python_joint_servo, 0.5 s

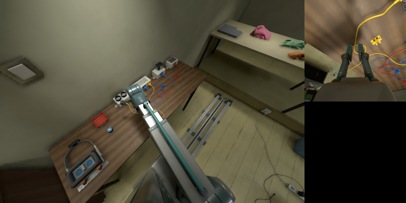R joints -76 93 44 44 0 -93 115, 178 532 89, 0 0 -100, 62 78 0, 16. Torso joints 593. Base. Camera 4 218 768, 37 37 -85, 70 -71 0
arm.servo_j([-1.335, 1.631, 0.044, 0.044, 0.001, -1.631, 2.007])
arm.gripper.move(0.016)
torso.move(0.593)
base.move(0.000, 0.000, 0.000)

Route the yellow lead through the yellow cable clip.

arm.servo_j([-1.326, 1.623, 0.040, 0.040, 0.002, -1.623, 2.230])
